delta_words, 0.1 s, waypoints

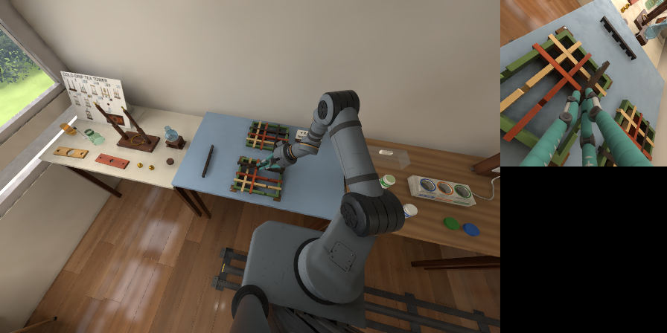R 57 820 490, -62 77 14, -75 -64 18, 14. Base. Camera 877, 0 86 51, 100 0 0

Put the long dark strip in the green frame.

R right 4 down 6 tipaway 0 close 14 B500500500
